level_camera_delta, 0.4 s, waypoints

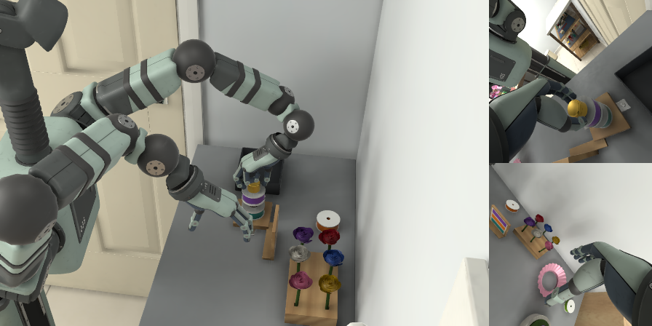R -38 807 769, 0 100 0, 100 0 -4, 81, tips 13 -10 103, 18 89 104, 3 90 105, -11 90 102. L 32 999 1103, 0 100 -2, 100 0 10, 37, tips 13 -14 105, 20 -64 105, 5 -64 105, -8 -34 55. Base. Camera 1112, 1 65 76, 100 -1 0

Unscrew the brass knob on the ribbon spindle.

R500500500500500500500 L501500499500529500476t500493500i500507500m500507500r500500499 B499500500
